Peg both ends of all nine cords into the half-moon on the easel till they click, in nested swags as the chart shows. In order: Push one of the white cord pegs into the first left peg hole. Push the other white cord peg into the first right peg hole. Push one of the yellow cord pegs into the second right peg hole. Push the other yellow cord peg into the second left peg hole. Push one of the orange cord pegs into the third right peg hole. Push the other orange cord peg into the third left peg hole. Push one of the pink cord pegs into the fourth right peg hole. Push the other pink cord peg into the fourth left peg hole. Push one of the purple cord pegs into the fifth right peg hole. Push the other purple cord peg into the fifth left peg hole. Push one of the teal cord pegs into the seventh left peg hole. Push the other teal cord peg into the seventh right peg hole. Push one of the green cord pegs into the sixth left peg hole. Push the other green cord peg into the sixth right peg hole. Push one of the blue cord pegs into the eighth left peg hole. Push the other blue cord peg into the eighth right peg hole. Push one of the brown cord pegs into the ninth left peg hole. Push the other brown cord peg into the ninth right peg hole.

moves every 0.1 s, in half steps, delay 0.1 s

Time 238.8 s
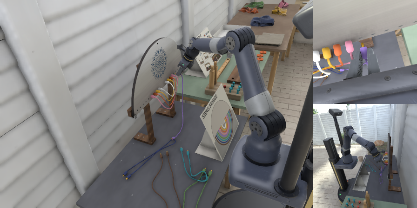C535 R514677576456586525549500587013e574598489

hold
hold
hold
hold
R500498500
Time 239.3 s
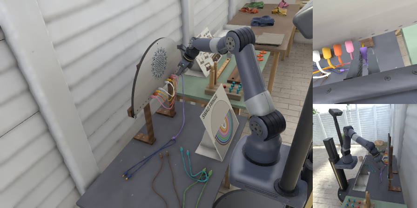C535 R514677576456586525549500587013e574598489

R496498501
R491498502
R491498502
R493498503
R494498502
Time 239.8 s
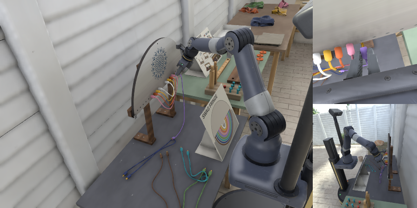C535 R513677577456586525549500587013e573599490

R494498502
R495498504
R494498502
R493498503
R491498505
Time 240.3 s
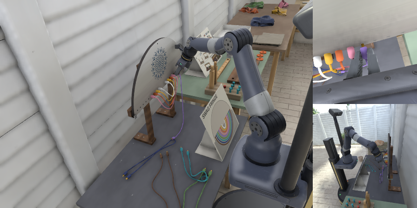C535 R511677578456586525549500587013e572600491

R489498506
R488498507
R486498508
R483498508
R480498511
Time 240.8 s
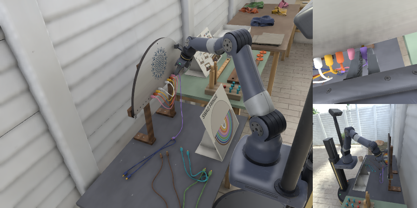C535 R511677578457587524549500587013e571601492

R480500511
hold
R488498507
R491498505
R497498503
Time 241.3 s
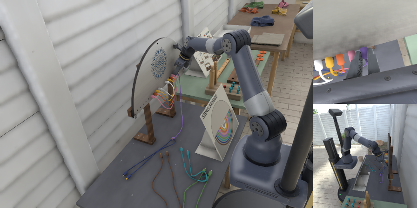C535 R510677579457587524549500587013e571602492

R500498500
R503498497
hold
hold
R502498499
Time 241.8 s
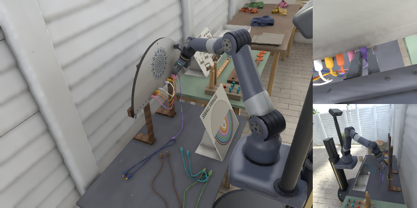C535 R510677579456586525549500587013e571601491

R502498499500500500510
R502498499500500500506
hold
hold
hold
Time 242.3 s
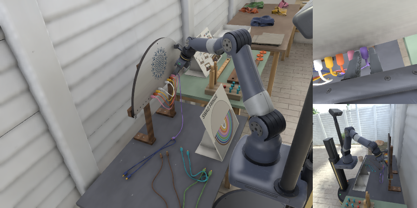C535 R510677579456586525549500587019e571601491

R505494496500498500500
R511486491500496500500
R520476484499490498500
R529470472496484498504
R540472445496476498500
R549484420494470499500
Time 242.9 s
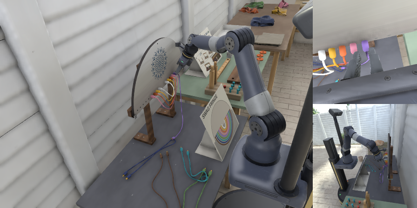C535 R515672574455587519541501591023e576596487

R544508408494466499500
R534532408494464499500
R520552417493462501500
R508566430494462502500
R496576444495464504500
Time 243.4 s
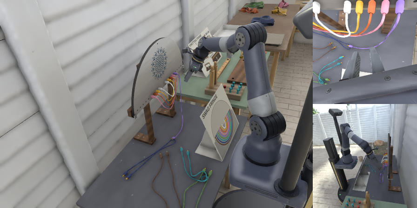C535 R523677552451587502512505599023e581592480

R488582453494462505500
R484584464494462505500
R482584471493464508500
R481584477495464509500
R479584481496464511500
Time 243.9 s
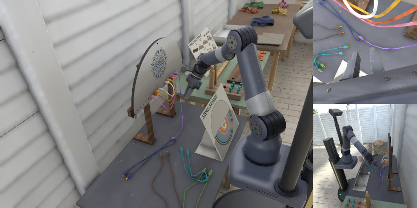C535 R520700540450584480477509597023e575599490

R477584485496466514500
R476584489496466514500
R474588487494466515500
R473590486495468517500
R472592484495468517500
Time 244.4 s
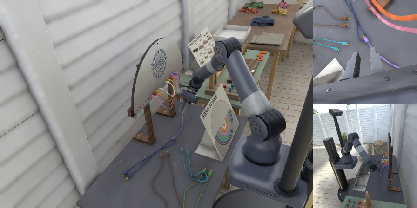C535 R512727536451576457442508581023e564622511

R471590480494468518500
R471580477495474517500
R474566474497480512500
R481544477498486510500
R487526480498492507500
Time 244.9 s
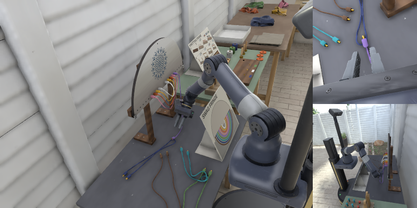C535 R505747531453567443424502565023e556641518

R493510488
hold
hold
hold
R498506494
R493514488503502500500
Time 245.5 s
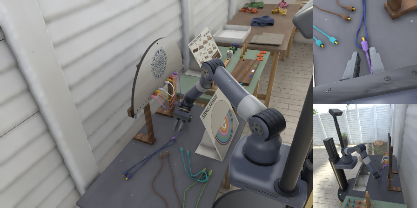C535 R503751528453566441422500562023e554645518

R488520482503504500500
R485524478502504499500
R487522480
R489516483
R494508489
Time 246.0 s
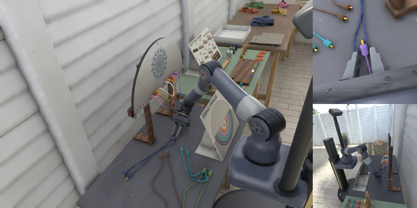C535 R499757524452567443423500564023e550647517

R498504494
hold
hold
R502498499500502500477
hold
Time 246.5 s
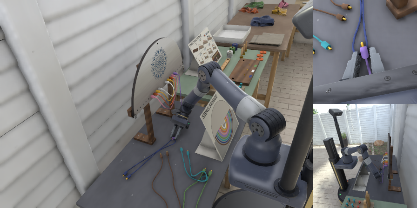C535 R498758523452567443423500564023e549648517

hold
hold
R500496500
R502484499
R502466499
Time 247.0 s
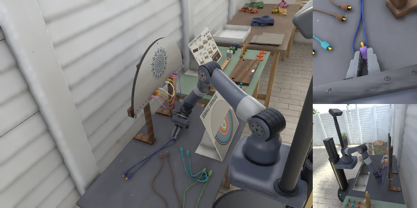C535 R498758523452567443424500565013e550647517

R502446499
R502434499
R502444499
R502466499
R502486499
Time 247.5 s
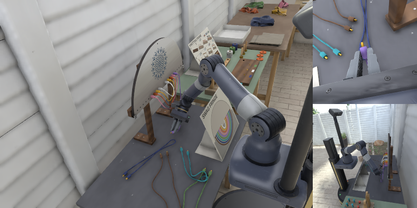C535 R498745523452567443424500565013e552637514

hold
hold
hold
hold
hold
